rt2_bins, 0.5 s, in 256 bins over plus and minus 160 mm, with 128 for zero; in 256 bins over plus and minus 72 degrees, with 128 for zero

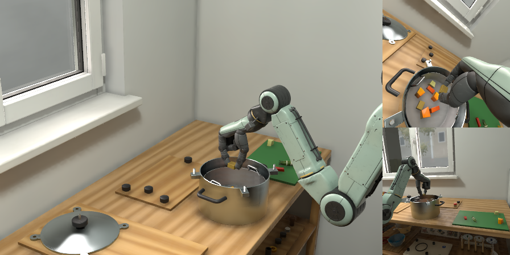R 557 78 947, 0 -1 -100, 100 8 0, 12, tips 20 33 149, 21 72 150, 8 54 75, -14 52 67. Base. Camera -448 1210 1662, 67 -64 -37, -68 -73 2

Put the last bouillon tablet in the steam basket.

0 124 159 66 128 129 133 255 128 128 128 128 128 128 128 128 128 128 128 128 128 128 128
